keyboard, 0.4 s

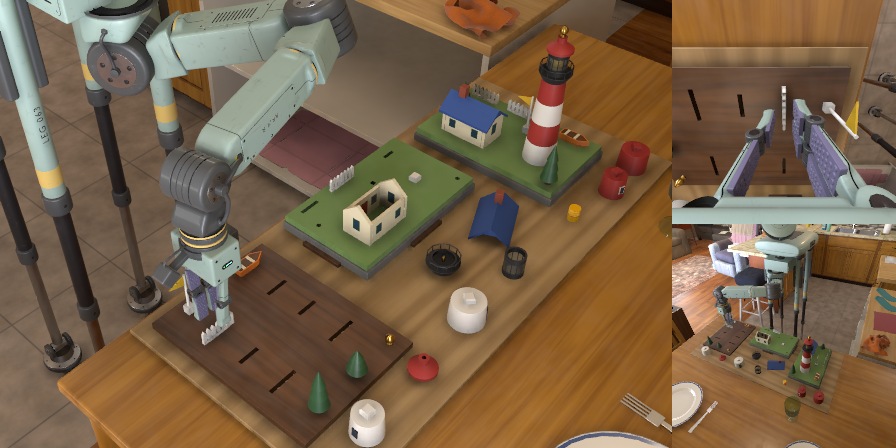R -176 921 819, 0 100 0, -74 0 67, 21. Base. Camera 996, 0 68 74, 100 0 0

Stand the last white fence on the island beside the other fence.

> a1 f19
